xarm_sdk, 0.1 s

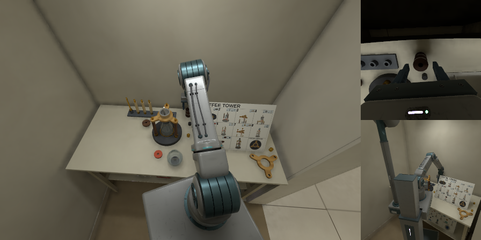R 656 -171 83, 0 0 -100, -35 -94 0, 62. Base. Head -19 52. Camera -5 125 861, 58 -21 -79, -33 -94 0
arm.set_servo_cartesian([656.4, -170.5, 82.9, 179.8, 0.0, -20.5])
arm.set_gripper_position(480)
base.move(0.0, 0.0, 0.0)
head.move(-19.4, 51.8)

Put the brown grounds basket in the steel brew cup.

arm.set_servo_cartesian([655.7, -170.2, 67.9, 179.8, 0.0, -20.5])
